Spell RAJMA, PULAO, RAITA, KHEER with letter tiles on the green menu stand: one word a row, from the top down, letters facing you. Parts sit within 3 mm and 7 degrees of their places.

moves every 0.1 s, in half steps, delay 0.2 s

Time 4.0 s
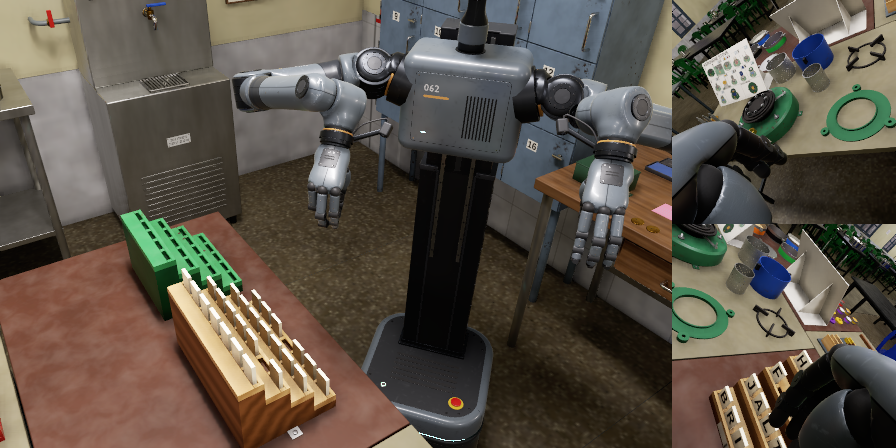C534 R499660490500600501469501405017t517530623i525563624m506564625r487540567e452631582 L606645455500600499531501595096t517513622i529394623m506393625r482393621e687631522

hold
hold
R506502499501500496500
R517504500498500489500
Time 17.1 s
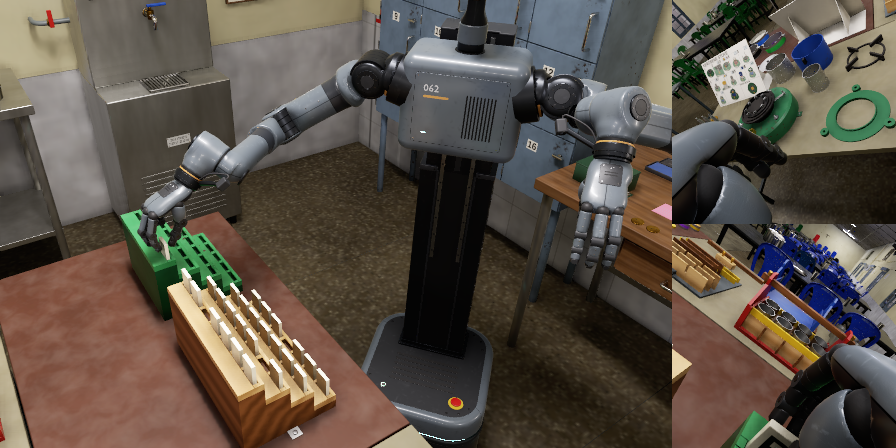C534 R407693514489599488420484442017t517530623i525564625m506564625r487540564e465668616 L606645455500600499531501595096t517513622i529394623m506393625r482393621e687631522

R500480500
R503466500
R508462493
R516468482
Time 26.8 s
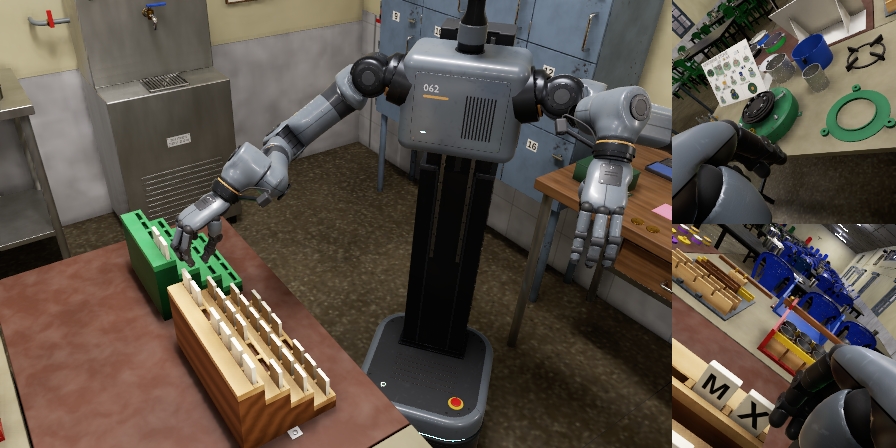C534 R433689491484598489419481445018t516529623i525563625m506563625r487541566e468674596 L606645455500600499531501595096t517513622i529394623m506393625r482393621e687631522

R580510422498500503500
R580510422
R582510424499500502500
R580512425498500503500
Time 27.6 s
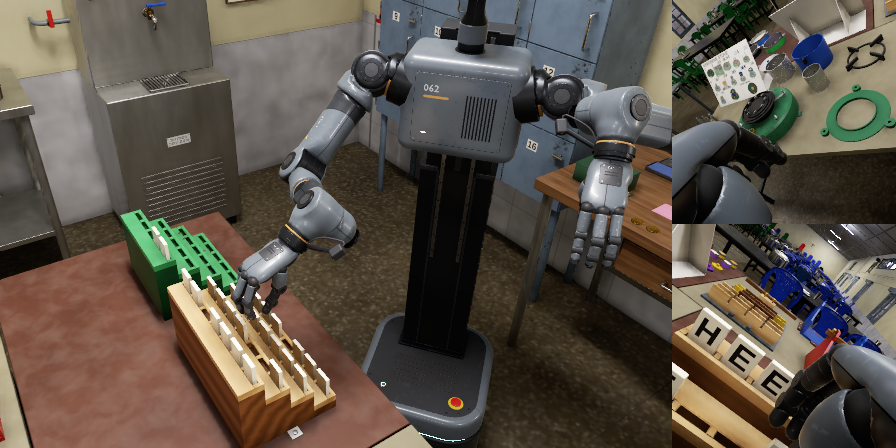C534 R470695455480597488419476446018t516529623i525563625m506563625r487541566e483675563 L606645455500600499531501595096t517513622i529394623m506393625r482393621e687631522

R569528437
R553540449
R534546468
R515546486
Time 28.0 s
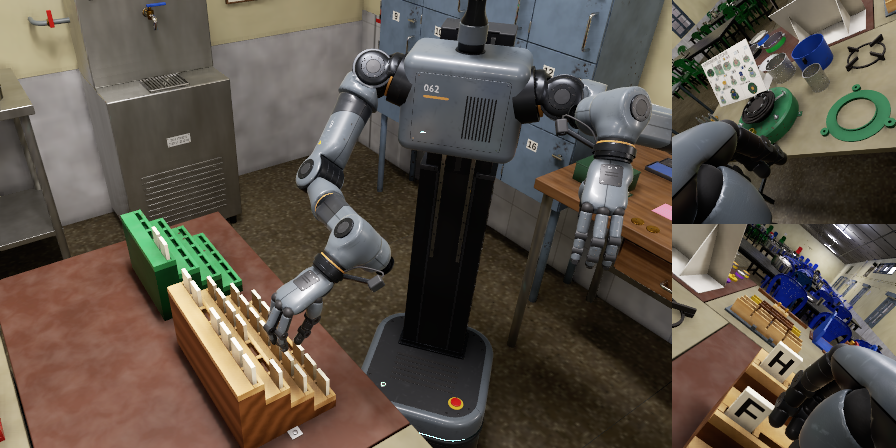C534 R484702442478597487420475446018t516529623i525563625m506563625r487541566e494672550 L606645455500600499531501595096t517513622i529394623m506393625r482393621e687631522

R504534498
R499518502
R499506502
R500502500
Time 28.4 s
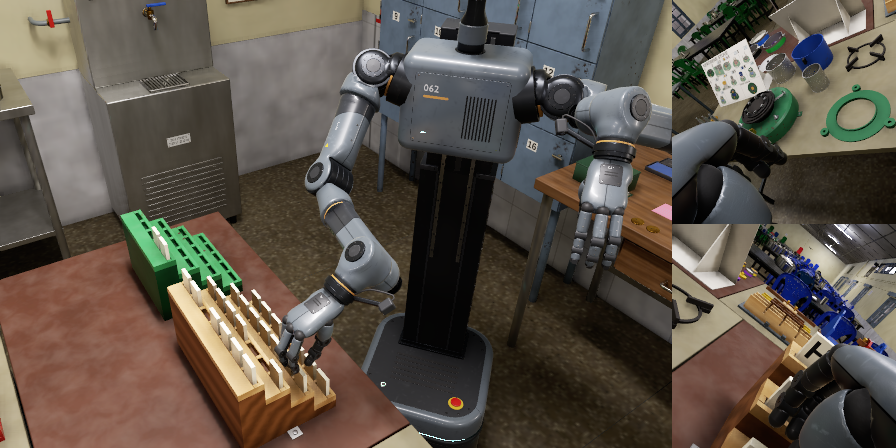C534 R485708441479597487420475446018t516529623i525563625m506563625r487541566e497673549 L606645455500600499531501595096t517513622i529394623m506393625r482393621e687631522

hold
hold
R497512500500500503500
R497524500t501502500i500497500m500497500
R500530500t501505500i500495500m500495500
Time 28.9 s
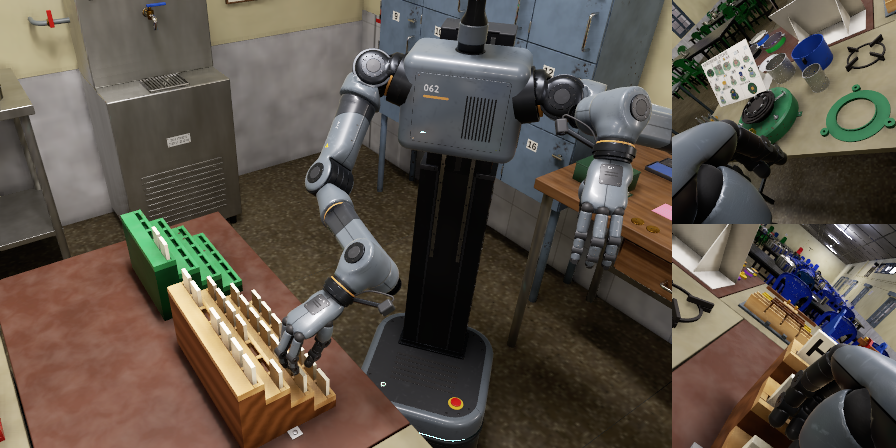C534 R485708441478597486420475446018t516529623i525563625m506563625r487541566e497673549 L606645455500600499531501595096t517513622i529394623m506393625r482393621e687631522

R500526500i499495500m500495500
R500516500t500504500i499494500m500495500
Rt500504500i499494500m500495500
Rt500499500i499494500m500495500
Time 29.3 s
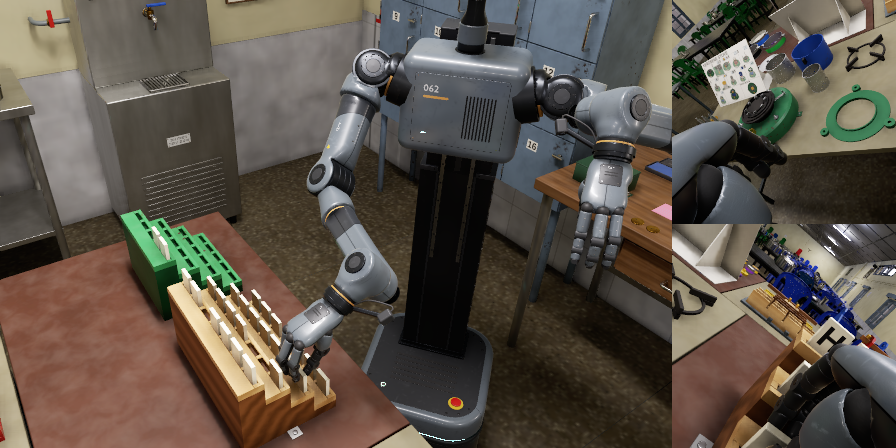C534 R484714441477597487420474446008t517534623i524558625m506558625r487541566e498674549 L606645455500600499531501595096t517513622i529394623m506393625r482393621e687631522

Rt500505498i500496498m500497498
R497494500t502521492i499490495m500492495r500500498
R497482500t504534484i499485492m500487492r500500497
R500458500t505537481i499482491m500485491
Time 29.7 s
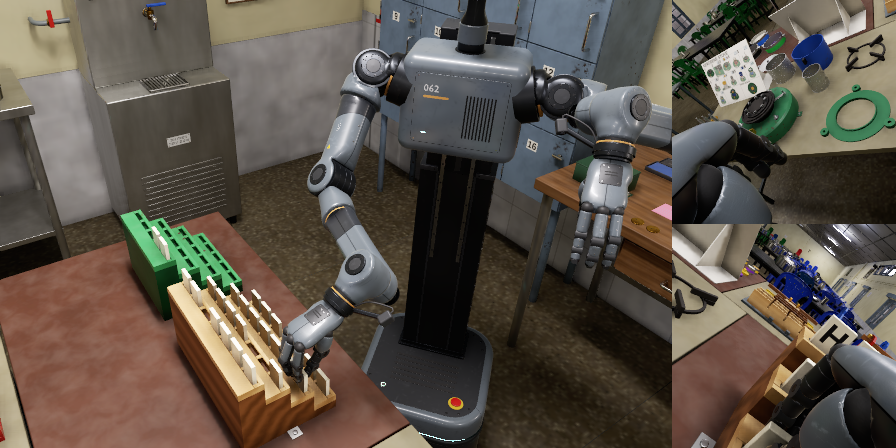C534 R484714441477597487420474446005t517534623i524554625m506555624r487541566e498674549 L606645455500600499531501595096t517513622i529394623m506393625r482393621e687631522

R499440502t506535482m500484491r500500497e485486496
R494432508r500500497e477486501
R484430518
R464444535501500498500r500500497
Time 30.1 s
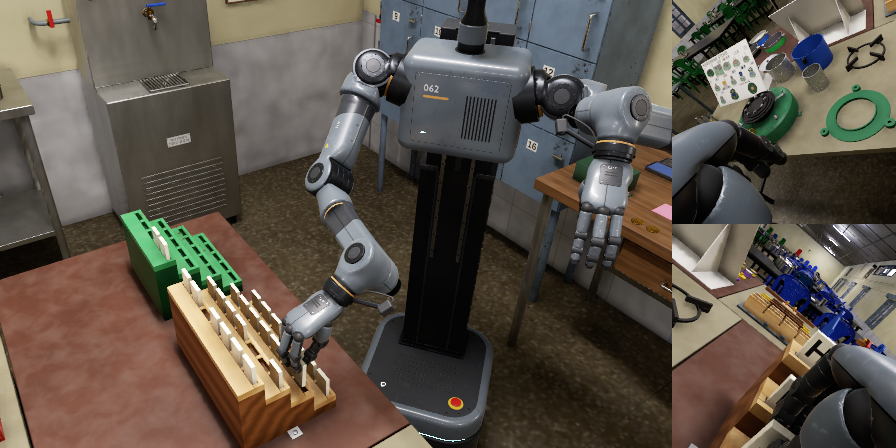C534 R484704441478597487420474446002t516537622i524555624m506555624r487541562e495672549 L606645455500600499531501595096t517513622i529394623m506393625r482393621e687631522

R445460554
R432472569501498498500
R424478576501498496500i498481491r500501498
R422480579e446510572
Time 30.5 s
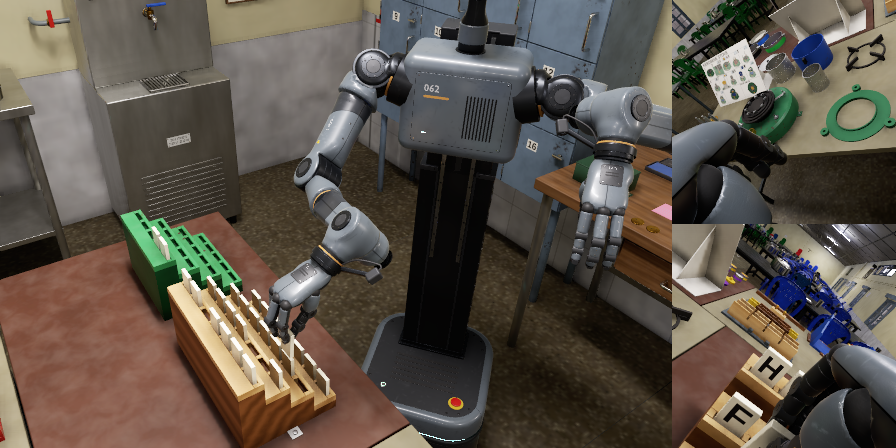C534 R473693452479597487420475445002t516537622i524555624m506555624r487541559e486674558 L606645455500600499531501595096t517513622i529394623m506393625r482393621e687631522

R422480579501500498500
R423480577r500501499
R423480577502500497500
R423480577
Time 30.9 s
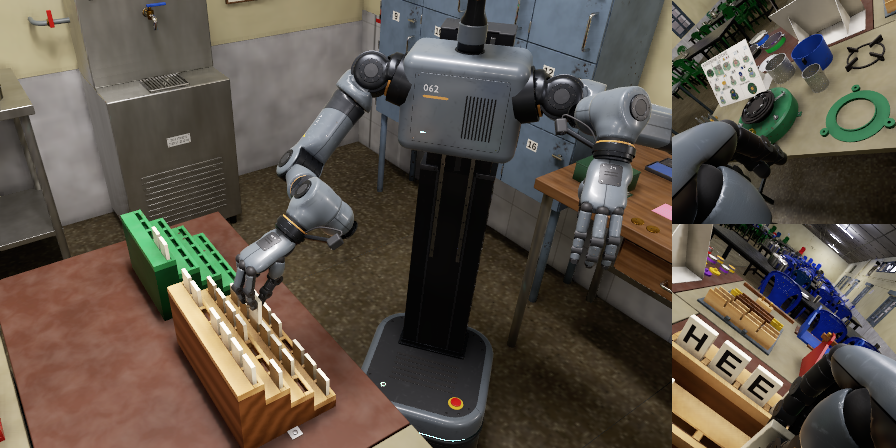C534 R458689467481597487420477445002t516537622i524555624m506555624r487542557e475676575 L606645455500600499531501595096t517513622i529394623m506393625r482393621e687631522

R423480577501500498500e468490573
R423482577501500498500e471486573
R423480577502500497500
R423480577
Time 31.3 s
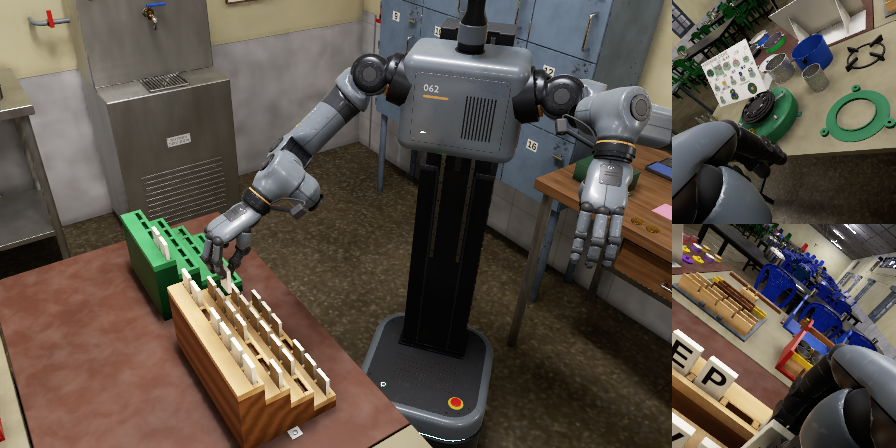C534 R439684487483598487420479444002t516537622i524555624m506555624r486542557e469675591 L606645455500600499531501595096t517513622i529394623m506393625r482393621e687631522

R423480577501500498500
R423480577501500498500
R423480577501500498500
R424480578502500497500
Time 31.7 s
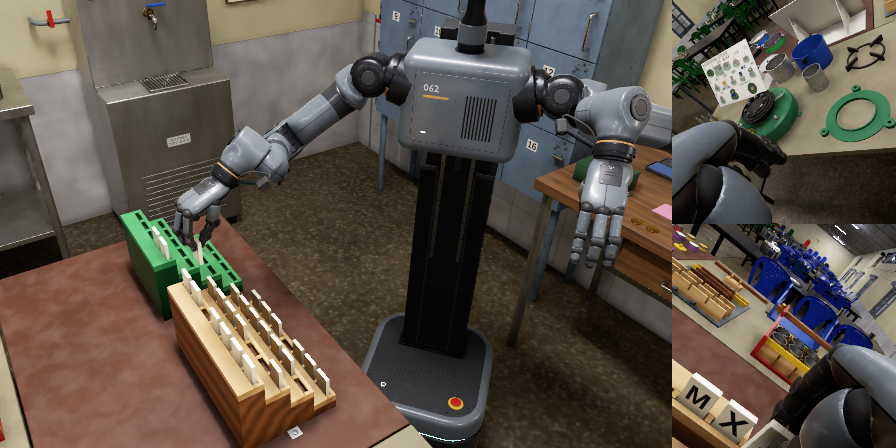C534 R422679504485598488420481444002t516537622i524555624m506555624r486542557e466672605 L606645455500600499531501595096t517513622i529394623m506393625r482393621e687631522

R423480577e495480551
R423484577501500498500
R424490576501500498500
R437508565501500498500
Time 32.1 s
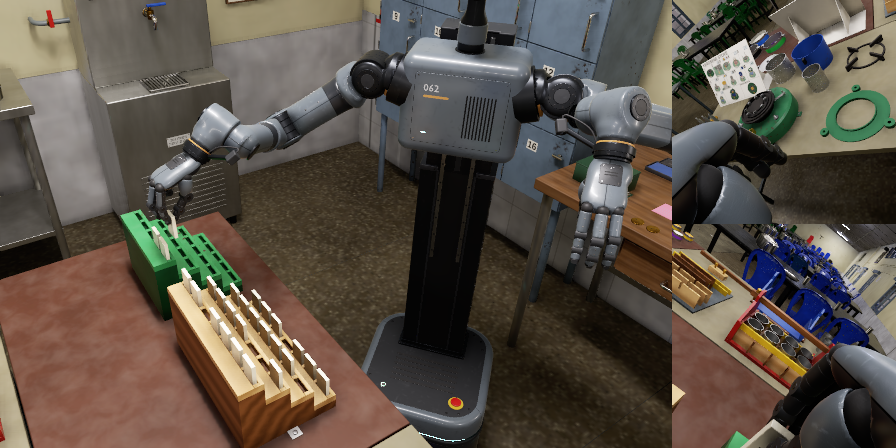C534 R406675521487599489419483443002t516537622i524555624m506555624r486542557e465668616 L606645455500600499531501595096t517513622i529394623m506393625r482393621e687631522

R449528552
R466546532500500500500
R484554515
R495546506
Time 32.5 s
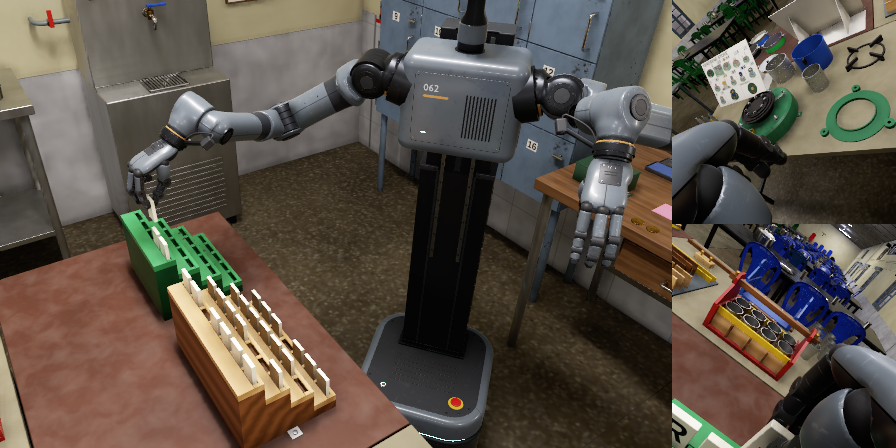C534 R395681533488599489420484443002t516537622i524555624m506555624r486542557e467669622 L606645455500600499531501595096t517513622i529394623m506393625r482393621e687631522

R500532500500500500500
R501516498
R500506500
hold
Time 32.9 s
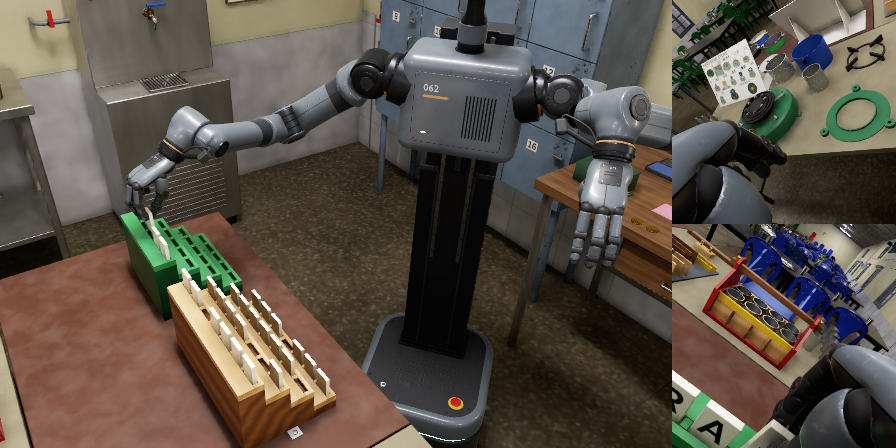C534 R394688534489599489420484443002t516537622i524555624m506555624r486542557e469671622 L606645455500600499531501595096t517513622i529394623m506393625r482393621e687631522

hold
hold
R501500498503502502500
R501500496505504506500
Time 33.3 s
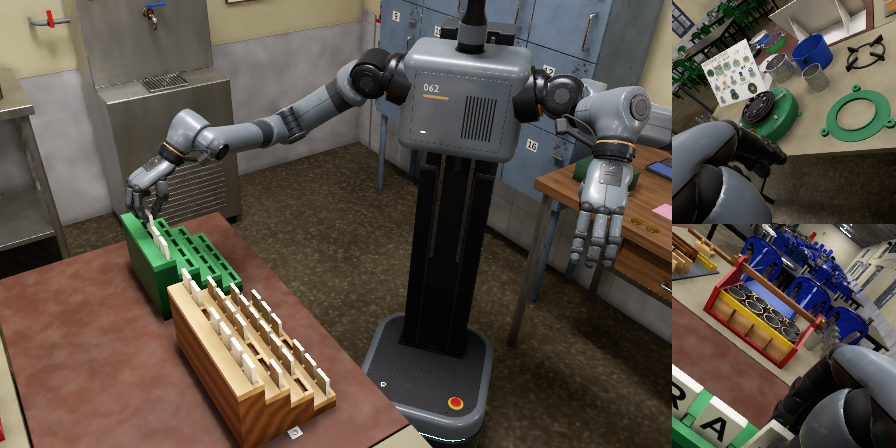C534 R394688534488599489420484443002t516537622i524555624m506555624r486542557e469671622 L606645455500600499531501595096t517513622i529394623m506393625r482393621e687631522

R500502497
R501506498
R500510500
R500514500
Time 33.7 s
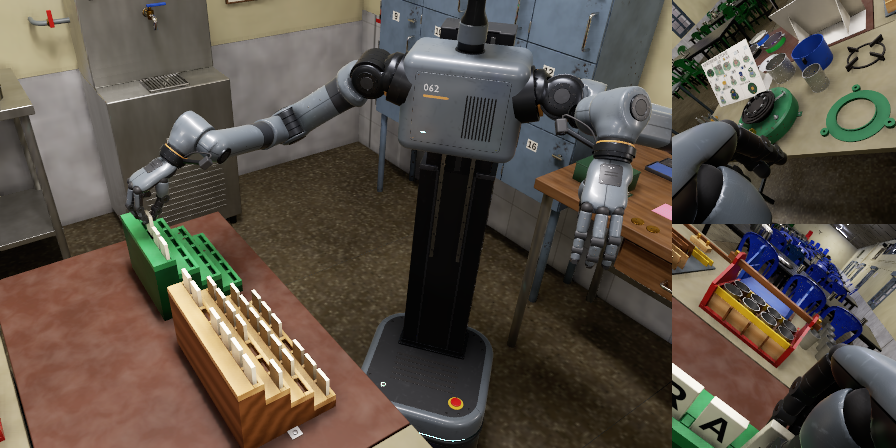C534 R394689533485599492419483444002t516537622i524555624m506555624r486542557e469671622 L606645455500600499531501595096t517513622i529394623m506393625r482393621e687631522

R500516500
R502518501t505526489i499485494m500488494
R502512501t502509497i500495498m500496498
R500504500t500499500i500501500m500501500
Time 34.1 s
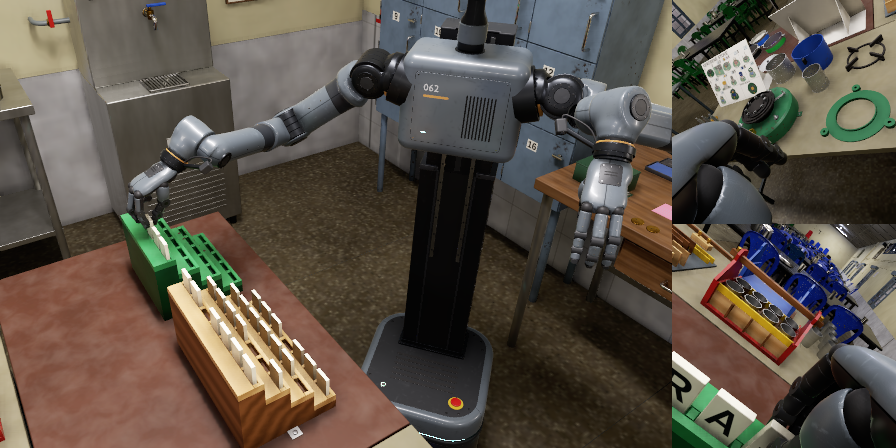C534 R394693533486599492419483444002t517536623i524555625m506555624r486542557e470672622 L606645455500600499531501595096t517513622i529394623m506393625r482393621e687631522

Ri500501500
R500500500t500499500i500502500m500502500
Rt500499500i500502500m500502500
Rt500496500i501507500m500506500r500499501
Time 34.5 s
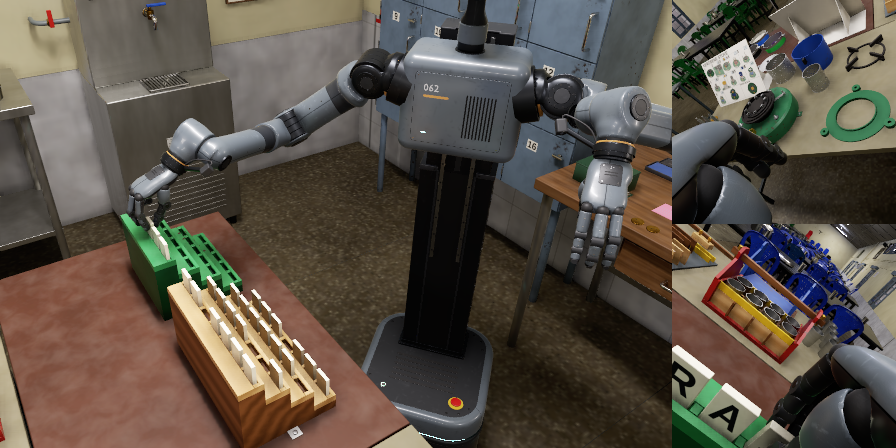C534 R394693533485599492419483444007t517534623i524557625m506557624r486542557e470673622 L606645455500600499531501595096t517513622i529394623m506393625r482393621e687631522

Rt500495500r500499505
Rt500497500r500498506
Ri500501500r500498506
Rr500499505
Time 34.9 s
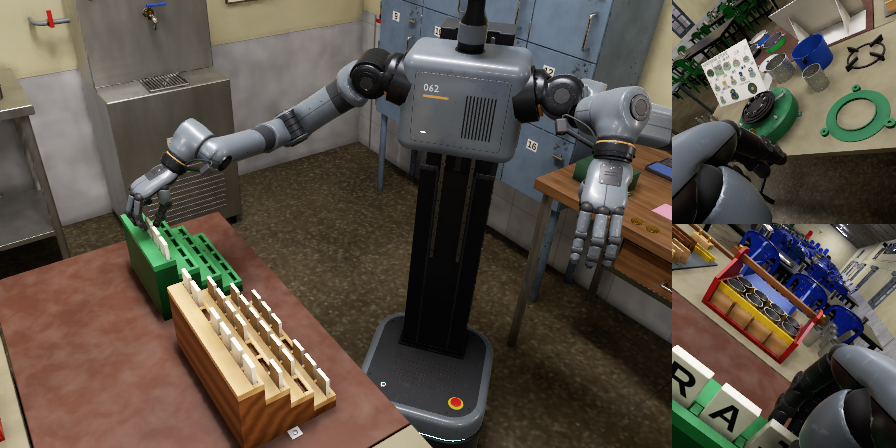C534 R394693533485599492419483444017t517530623i525563625m506562624r487541561e470673622 L606645455500600499531501595096t517513622i529394623m506393625r482393621e687631522

R500498500
R500494500
R500478500
R501464498m500501501r500500501
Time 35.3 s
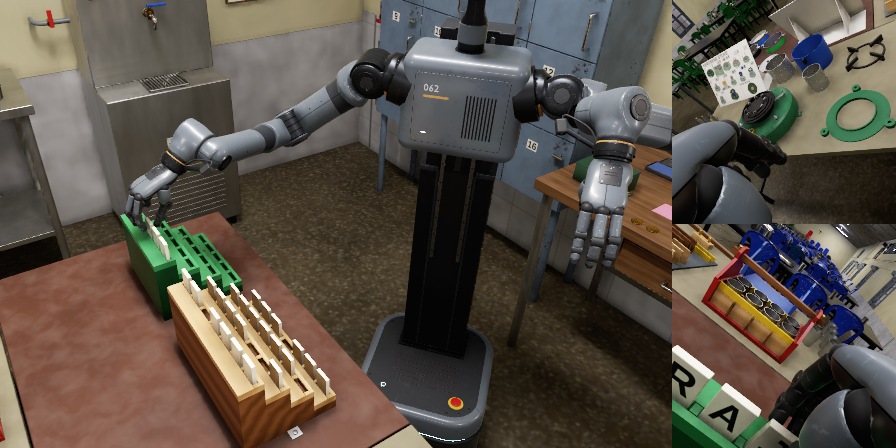C534 R394693533485599492419483444017t517530623i525563625m506563624r487540566e470672622 L606645455500600499531501595096t517513622i529394623m506393625r482393621e687631522

R507462490
R514468481m500501500
R527482460499500502500e490496483
R542494439
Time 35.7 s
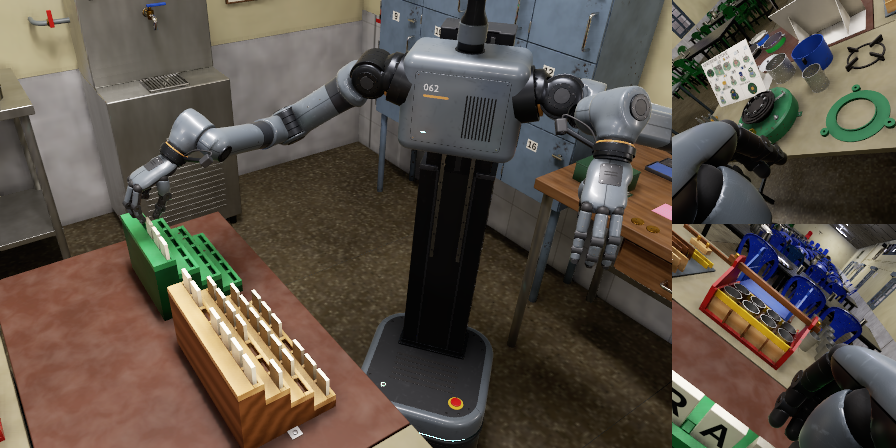C534 R396685530485599492419483444017t517530623i525563625m506564625r487540567e468671620 L606645455500600499531501595096t517513622i529394623m506393625r482393621e687631522

R554500423498500503500
R560502412
R562502409498502503500
R561502411498502503500
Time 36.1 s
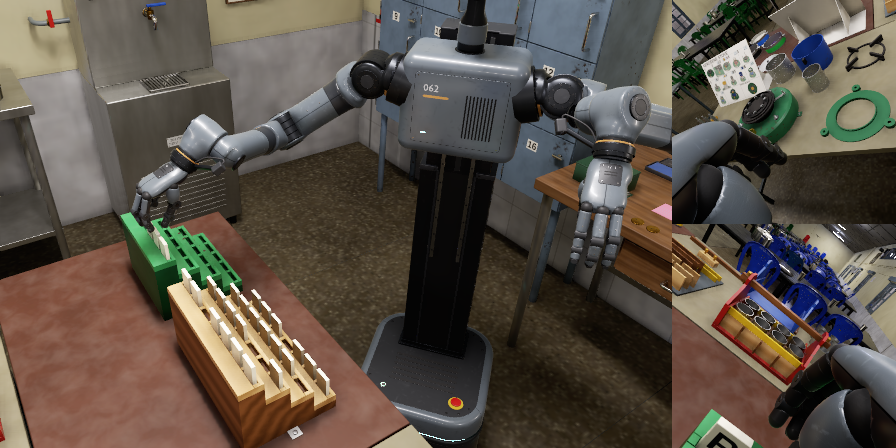C534 R406685515483598490419481444017t517530623i525563625m506564624r487540567e467672612 L606645455500600499531501595096t517513622i529394623m506393625r482393621e687631522

R561502411498500503500
R561502411496500502500
R561502411495500504500
R560502415
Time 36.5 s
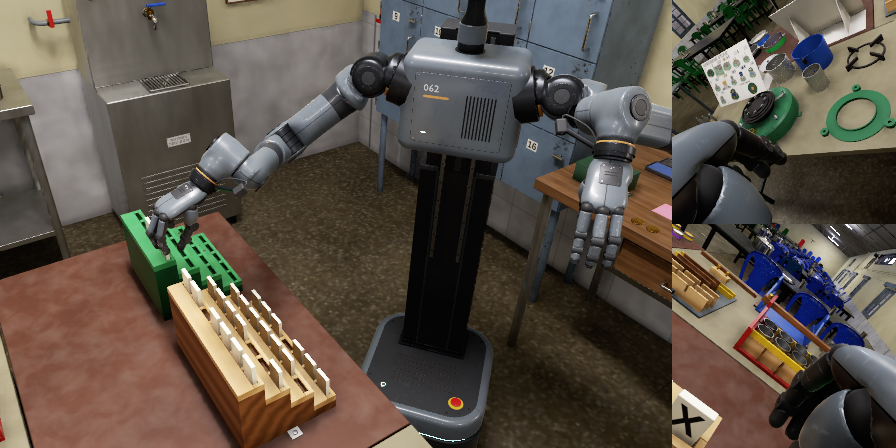C534 R419685495481597489419478446017t517530623i525563625m506564624r487540567e468675597 L606645455500600499531501595096t517513622i529394623m506393625r482393621e687631522

R553502425498500503500e510498440
R541502441
R525504463
R513506482
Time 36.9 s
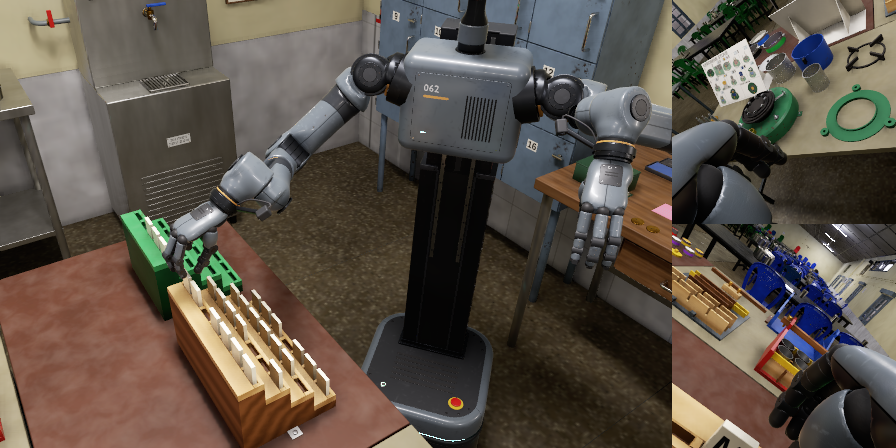C534 R431686478478597487420475446017t517530623i525563625m506564624r487540567e470675583 L606645454500600499531501595096t517513622i529394623m506393625r482393621e687631522

R505506494
hold
hold
R497514500
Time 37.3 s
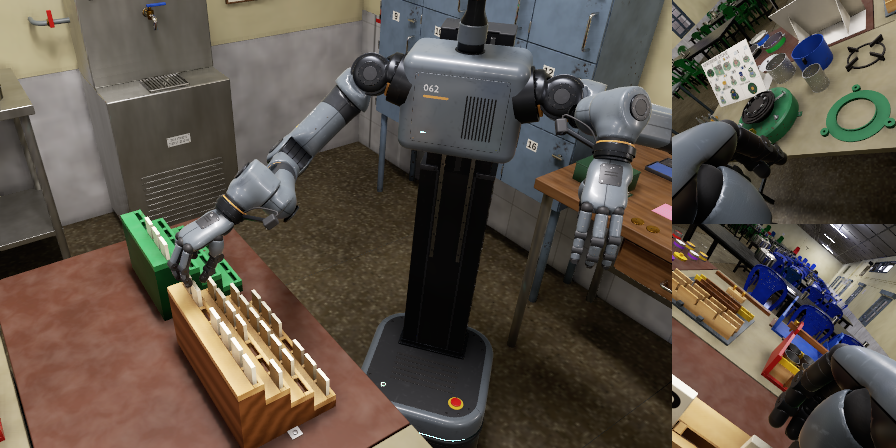C534 R432687476478597487420475446017t517530623i525563625m506564624r487540567e471675581 L606645455500600499531501595096t517513622i529394623m506393625r482393621e687631522

R496528499499498502500t500501501i500497500m500498500
R497532500t500503501i499495500m500495500
R499528502t500504500i499495500
R500516500t500506500i499494500m500495500
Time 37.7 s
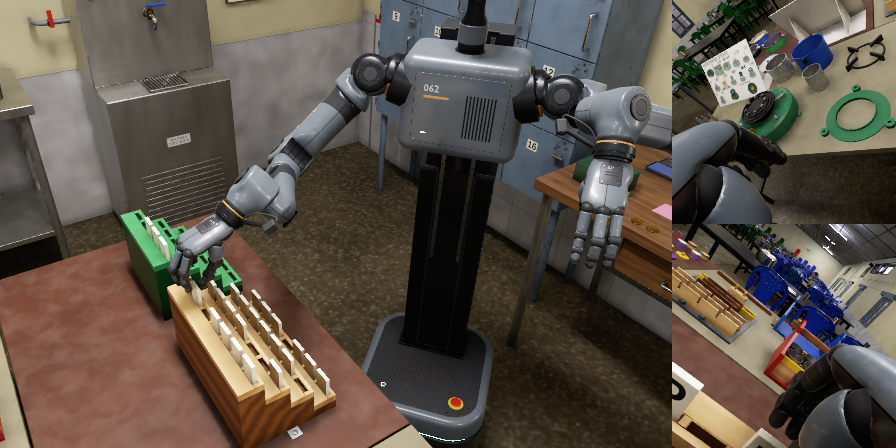C534 R431692476478597486420474446014t517530624i525561625m506562624r487540567e472676582 L606645455500600499531501595096t517513622i529394623m506393625r482393621e687631522

Rt500505500i499494500m500495500
Rt500505500i499494500m500495500
R500498500t500502499i500497499m500499500
R500492500t502516494i499492496m500494496r500500499
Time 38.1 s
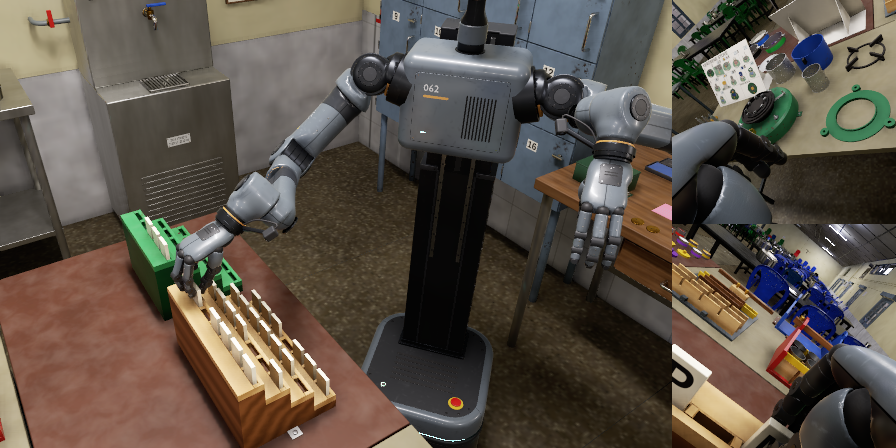C534 R431694476478597486420474446006t516534624i524556626m506556625r487540567e472677583 L606645455500600499531501595096t517513622i529394623m506393625r482393621e687631522

R500482500t504530487i499486493m500488493r500500497
R500460500t506538480i498481490m500484490
R499440502t506536481i498480491r500500497
R494430511m500484491r500500497
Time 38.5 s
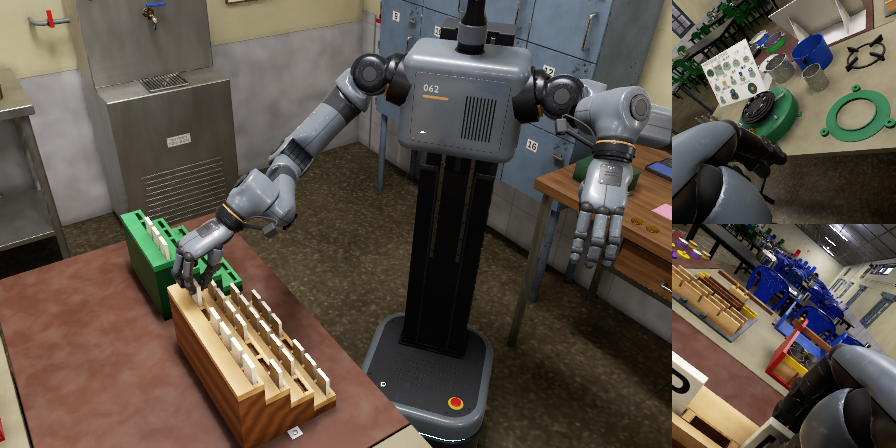C534 R431689476478597486420474446002t516537623i524555625m506555624r487540564e472676582 L606645455500600499531501595096t517513622i529394623m506393625r482393621e687631522

R486436522501500498500r500500497
R472452541i498479490r500500497e479484525
R459474562500500497500e479490549
R447490578501500496500r500501497
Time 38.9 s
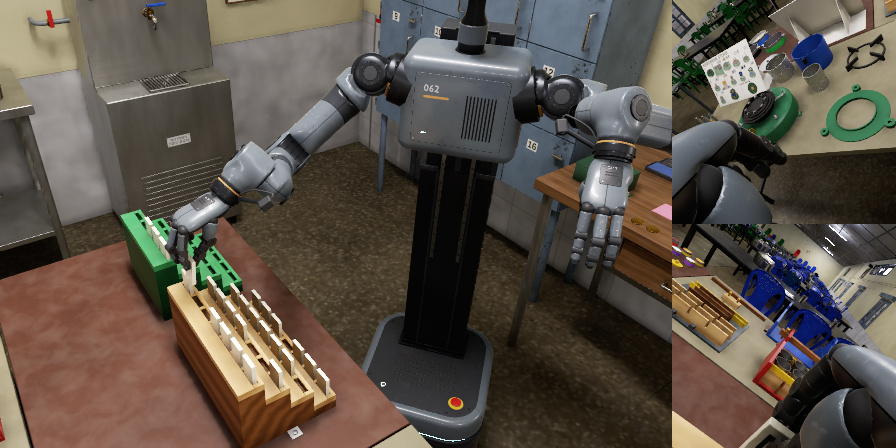C534 R427676483479597486420475446002t516537623i524555625m506555624r487540560e468672583 L606645454500600499531501595096t517513622i529394623m506393625r482393621e687631522

R440496588501500496500
R441498590502500497500
R441500590502500497500r500501499
R441498590502498497500
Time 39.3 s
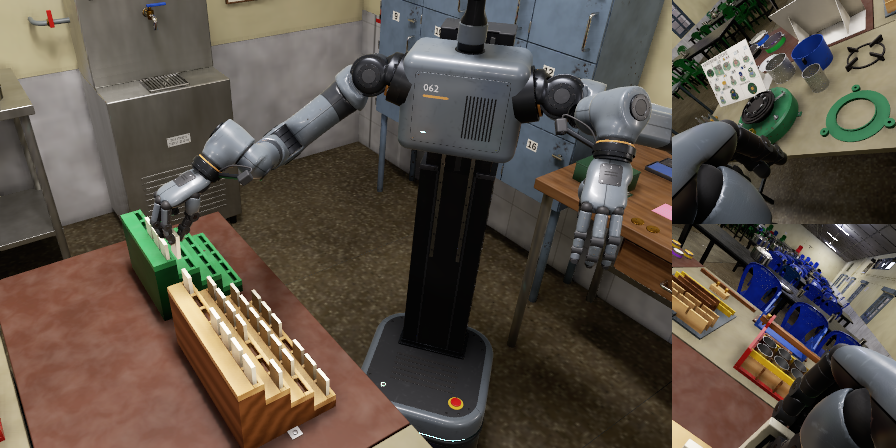C534 R416675499481597487419477445002t516537623i524555625m506555624r487541558e466672598 L606645455500600499531501595096t517513622i529394623m506393625r482393621e687631522

R441500590504498495500
R439498589504500495500r500501499
R439500589
R442502589502500497500
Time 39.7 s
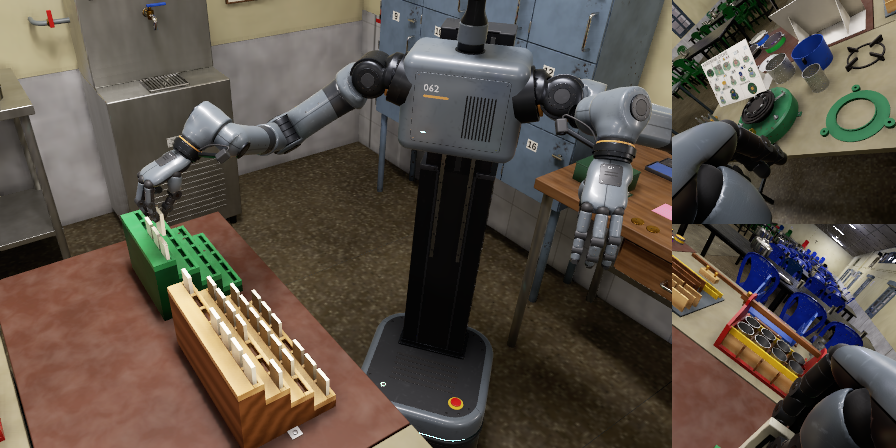C534 R403675519485598488419481444002t516537623i524555625m506555624r487542557e466671611 L606645455500600499531501595096t517513622i529394623m506393625r482393621e687631522

R443504587502500497500
R448514576502500497500
R459528559
R474544538
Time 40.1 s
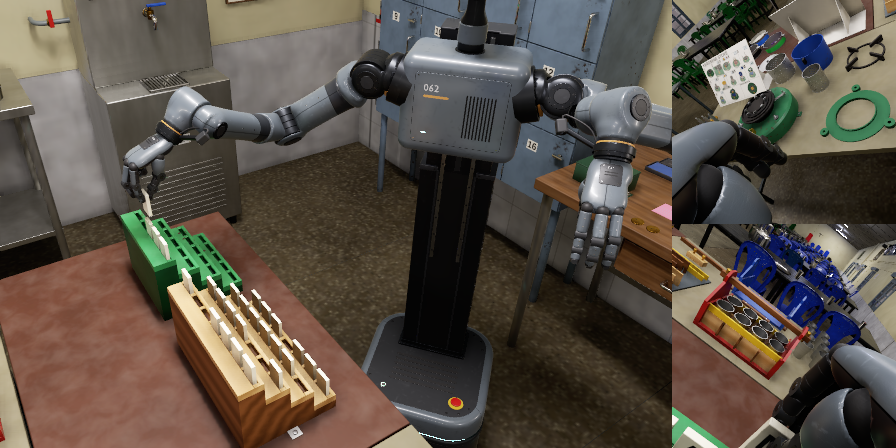C534 R391676538487599490419484443002t516537623i524555625m506555624r486543557e468670620 L606645455500600499531501595096t517513622i529394623m506393625r482393621e687631522

R487552518
R496546505
R500532500
R502518501
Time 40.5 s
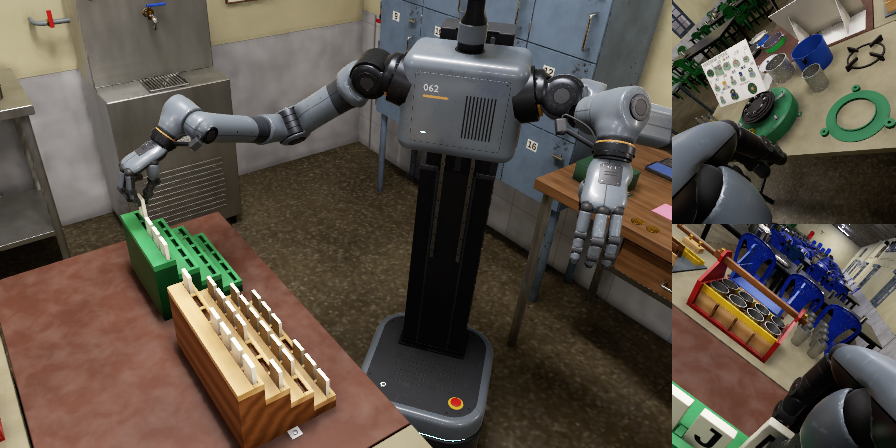C534 R387686543488599490419484443002t516537623i524555625m506555624r486543557e471673623 L606645455500600499531501595096t517513622i529394623m506393625r482393621e687631522

hold
hold
hold
R500500497498500499500
hold
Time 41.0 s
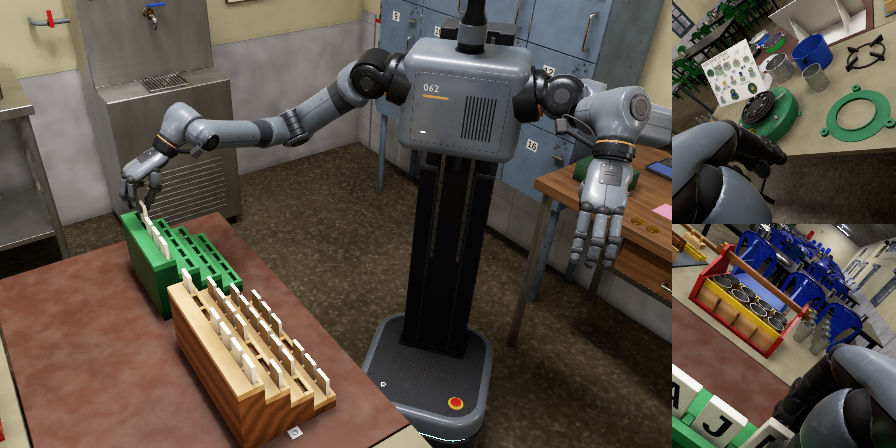C534 R388688544488599490419484443002t516537623i524555625m506555624r486543557e472673623 L606645455500600499531501595096t517513622i529394623m506393625r482393621e687631522

hold
R497502500502502501500
R497504500
R498504499e498496503
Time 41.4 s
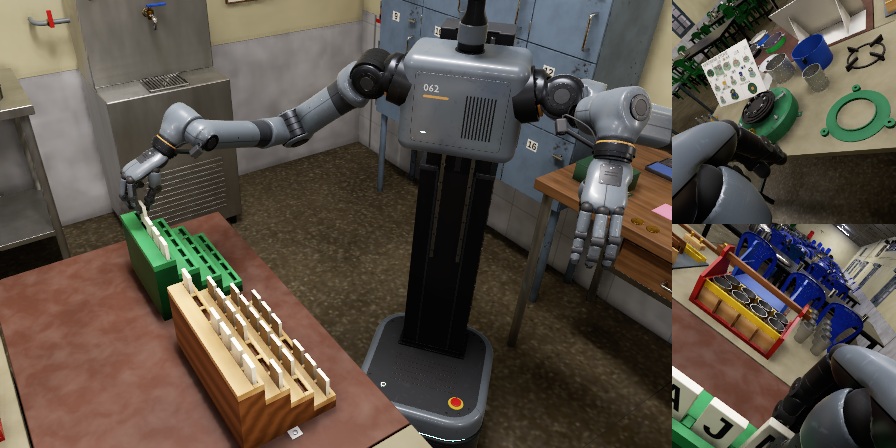C534 R387688543488599490419484444002t516537623i524555625m506555624r486543557e472674623 L606645455500600499531501595096t517513622i529394623m506393625r482393621e687631522

R500508500
R500512503
R502516501
R500518500m500485492
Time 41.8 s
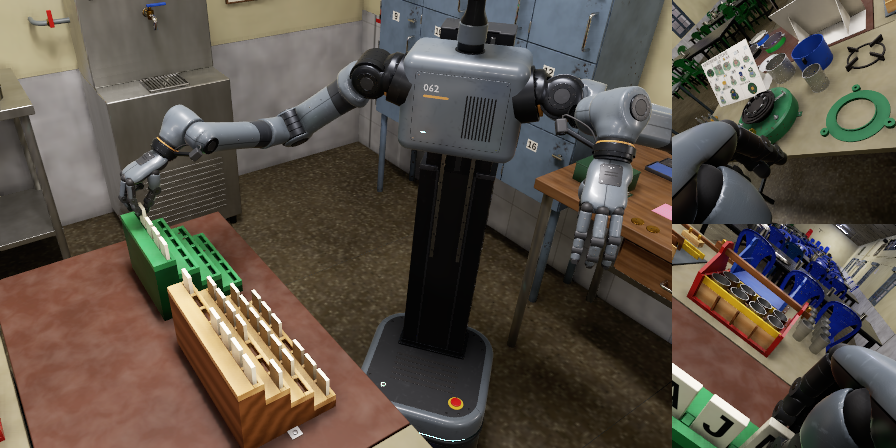C534 R387690543488599490419484444002t516537623i524555625m506555624r486543557e472673623 L606645455500600499531501595096t517513622i529394623m506393625r482393621e687631522

R500514500t503519493i499489496m500492497
R500508500t501500500i500499500m500499500
Rt500499500i500501500m500501500
Rt500499500i500501500m500502500
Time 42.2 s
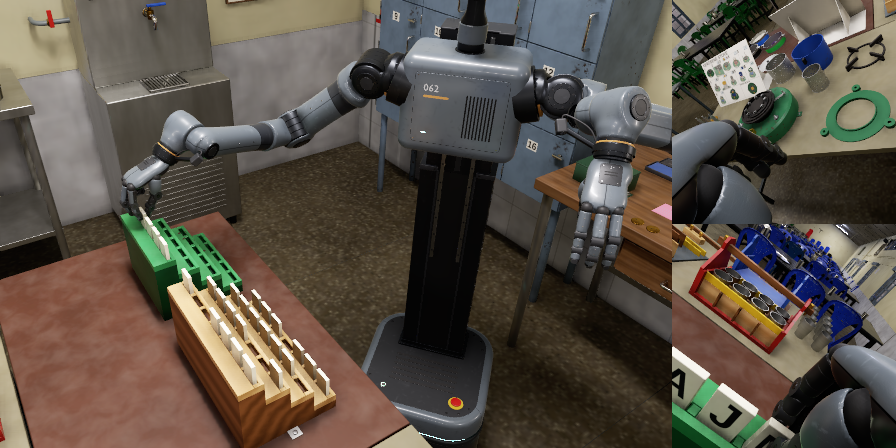C534 R387693543488599490419484444004t516536623i524556625m506556624r486543557e473674623 L606645455500600499531501595096t517513622i529394623m506393625r482393621e687631522

Rt500499499i500502499m500502499
Rt500499499i500503499m500503499
R500500500t500495500i501508500m500506500r500499504
Ri501506500r500498506
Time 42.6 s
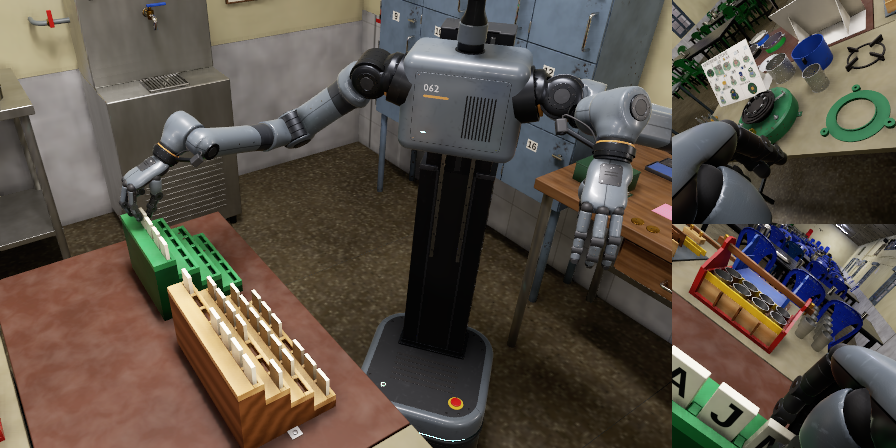C534 R387693543488599490419484444009t516533623i525559624m506559623r486543557e473674623 L606645455500600499531501595096t517513622i529394623m506393625r482393621e687631522

Rt500498501m500503501r500498507
Rr500499505
Rr500500504
R500498500
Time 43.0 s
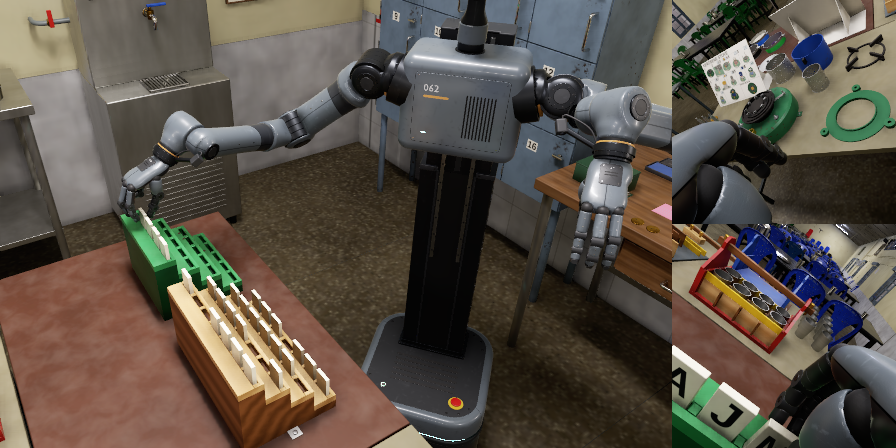C534 R387693543488599490419484444017t516530624i525564624m506563624r487540564e473674623 L606645455500600499531501595096t517513622i529394623m506393625r482393621e687631522

R500486500
R500470500r500500501
R505462496
R513464490
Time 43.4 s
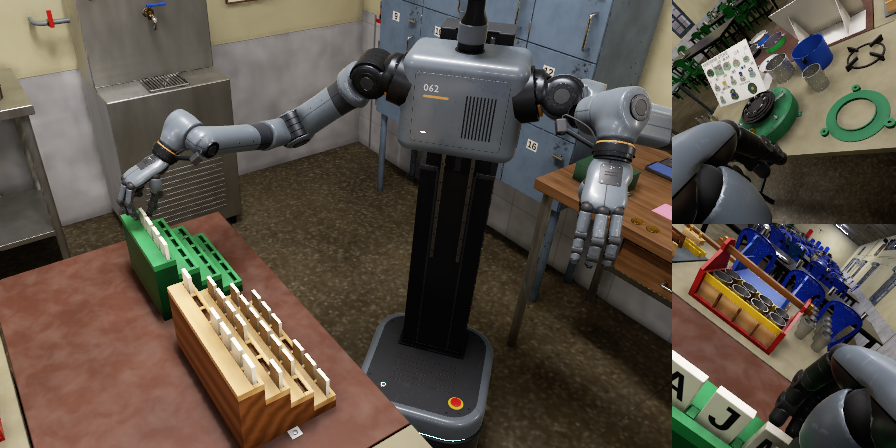C534 R387689543488599490419484444017t516530624i525564624m506563624r487540566e472674623 L606645455500600499531501595096t517513622i529394623m506393625r482393621e687631522

R527476473
R545492453499500502500
R561504438498502503500
R572508426499500504500
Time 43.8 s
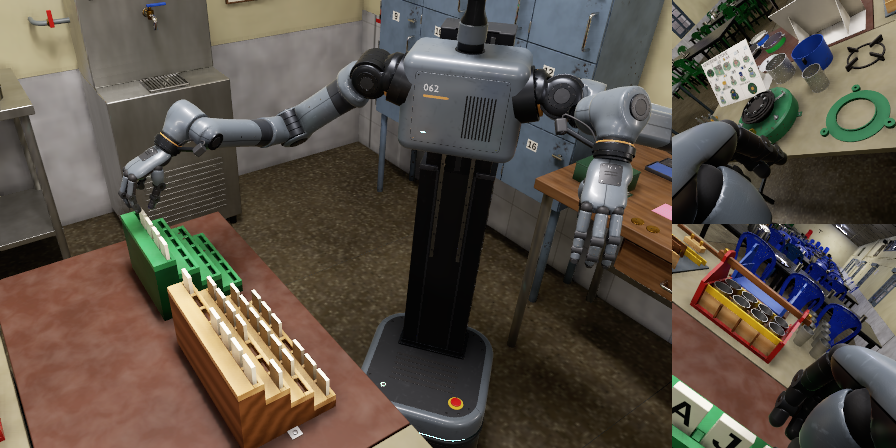C534 R393685537487599490419483444017t516530624i525564624m506563624r487540567e471674621 L606645455500600499531501595096t517513622i529394623m506393625r482393621e687631522

R577508423499500504500
R580508420498500503500
R578510421498500503500e506516462
R578508421499500504500e505514459
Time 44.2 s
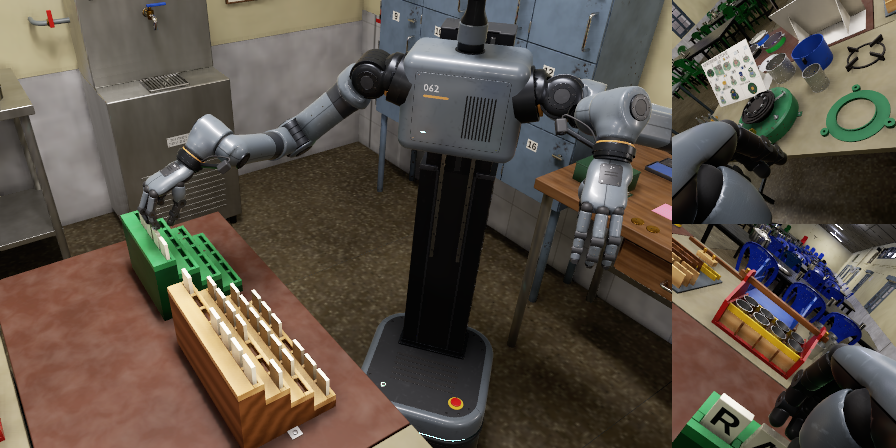C534 R409687521484598489419480445017t516530624i525564624m506563624r487540567e473679614 L606645455500600499531501595096t517513622i529394623m506393625r482393621e687631522

R578508421498500503500e509514452
R577508423498500503500
R571512428498500503500
R560516440499500504500
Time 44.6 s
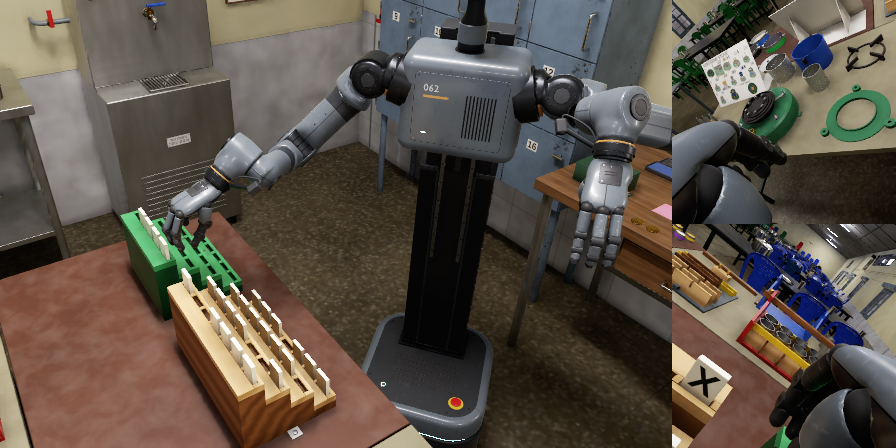C534 R428689501480597487419476446017t516530624i525564624m506563624r487540567e475682604 L606645455500600499531501595096t517513622i529394623m506393625r482393621e687631522

R544524458
R525534476499500502500
R509534492
R501526498
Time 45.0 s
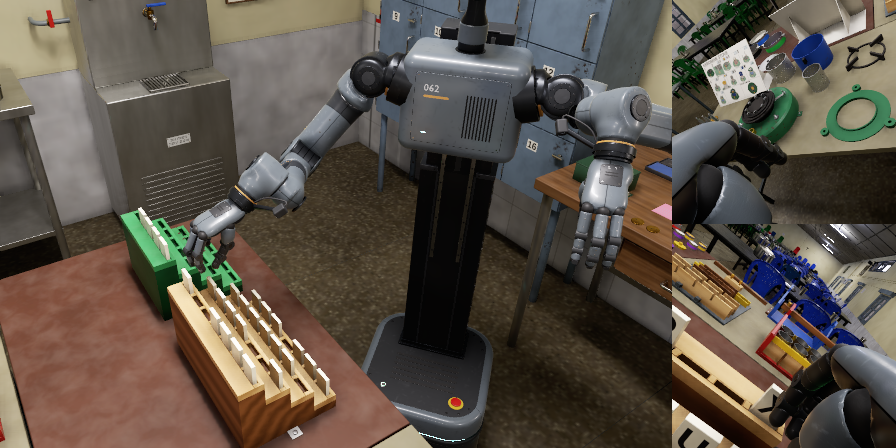C534 R435694493478597487420474446017t516530624i525564624m506563624r487540567e478684597 L606645454500600499531501595096t517513622i529394623m506393625r482393621e687631522

R499512502
R500504500
hold
hold
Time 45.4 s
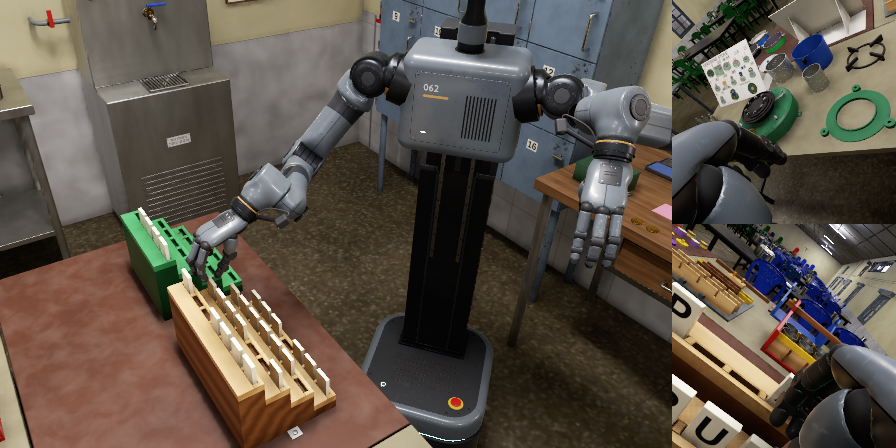C534 R436698493478597487420474446017t516530624i525564624m506563624r487540567e479685597 L606645455500600499531501595096t517513622i529394623m506393625r482393621e687631522

hold
R498512499
R498524499t500504500i500498500m500498500
R498530499t500506500i500496500m500495500
R500528500i500496500
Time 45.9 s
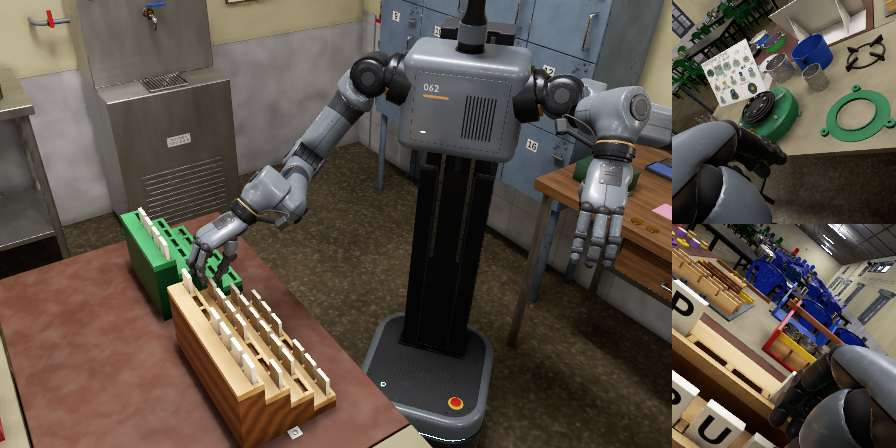C534 R435700493478597487420474446016t516531624i525563624m506563624r487540567e480685598 L606645455500600499531501595096t517513622i529394623m506393625r482393621e687631522

R500518500t500506500i500495500m500495500
Rt500504500i500495500m500495500
Rt501500500i500495500m500501500
R500500500t501509497i500497499m500496498
